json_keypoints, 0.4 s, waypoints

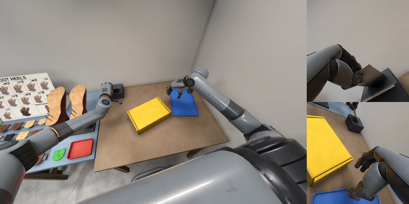R 532 -296 163, -1 0 -100, 78 63 -1, 52, tips 17 13 124, 27 81 125, 6 82 125, -16 81 121. L 741 113 146, 70 -5 -71, -71 6 -70, 0, tips 17 -40 123, 24 -53 124, 6 -54 124, -13 -51 121. Base. Head -17 52. Camera 122 -22 682, 59 -18 -78, -30 -95 0
{"right": {"points": [532.9, -295.8, 283.0, 503.9, -318.9, 163.3, 560.0, -273.6, 162.7], "thumb": [17.0, 12.6, 123.6], "index": [26.7, 80.9, 124.5], "middle": [5.6, 81.5, 124.6], "ring": [-15.6, 81.1, 121.4]}, "left": {"points": [656.9, 118.8, 231.6, 733.9, 113.2, 139.3, 748.1, 112.0, 153.3], "thumb": [16.9, -40.4, 123.0], "index": [24.1, -53.3, 123.8], "middle": [5.6, -53.7, 124.3], "ring": [-13.0, -51.3, 120.9]}, "base": [0.0, 0.0, 0.000], "head": [-0.301, 0.902]}

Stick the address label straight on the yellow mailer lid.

{"right": {"points": [532.7, -295.8, 283.6, 503.7, -319.1, 163.9, 560.1, -273.6, 163.3], "thumb": [17.1, 12.4, 123.6], "index": [26.6, 81.3, 124.5], "middle": [5.6, 81.8, 124.6], "ring": [-16.1, 80.8, 121.4]}, "left": {"points": [657.6, 118.6, 278.9, 734.9, 113.1, 186.7, 749.0, 112.0, 200.8], "thumb": [17.9, -50.4, 120.0], "index": [24.1, -47.3, 121.8], "middle": [5.6, -49.7, 123.5], "ring": [-13.0, -50.2, 119.8]}, "base": [0.1, 0.0, 0.000], "head": [-0.298, 0.900]}
